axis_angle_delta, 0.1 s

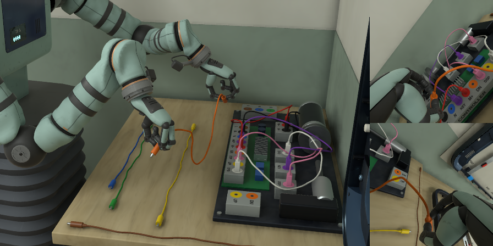R 465 -175 998, -4 -3 -100, 88 -48 -2, 3, tips 15 27 91, 16 47 93, 5 38 53. L 545 151 996, 15 5 -99, -99 -4 -15, 3, tips 15 -27 90, 17 -47 92, 5 -37 53. Base. Camera 762 -1103 1484, -23 89 -40, 97 25 1

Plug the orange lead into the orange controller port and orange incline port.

right rotation: -0.17 -0.97 -0.16 0.1; gripper: 0.0; thumb: 0.2 2.0 -1.2; index: 0.4 -1.8 -1.4; middle: 0.0 0.0 0.0
left position: 0.0 0.0 0.0; gripper: 0.0; thumb: 0.1 -0.8 -0.3; index: 0.0 0.8 -0.5; middle: 0.0 0.0 0.0
base: 0.9 1.7 -5.3
